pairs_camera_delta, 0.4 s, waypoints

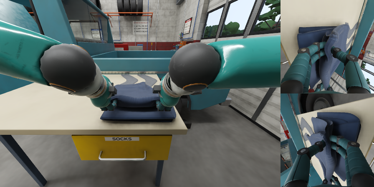R 80 20 386, -1 26 97, 0 97 -26, 2, tips 0 -7 143, 12 12 145, -12 12 145. L -108 22 386, 0 26 96, 1 -96 26, 2, tips 0 12 145, 12 -8 145, -12 -7 145. Base. Head 0 26. Camera 1071, 0 -90 -43

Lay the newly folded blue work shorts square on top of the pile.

R: position x=+0 y=+22 z=-8 rotation rx=+1.0 ry=+0.1 rz=+0.0 grip=-2 thumb thumb_x=+0 thumb_y=+25 thumb_z=-16 index index_x=+0 index_y=-19 index_z=-9 middle middle_x=+0 middle_y=-20 middle_z=-9 | L: position x=+0 y=+22 z=-9 rotation rx=+0.8 ry=-0.1 rz=+0.0 grip=-2 thumb thumb_x=+0 thumb_y=-31 thumb_z=-19 index index_x=+0 index_y=+21 index_z=-12 middle middle_x=+0 middle_y=+22 middle_z=-12 | base forward=+0 left=+0 turn_left=+0.0
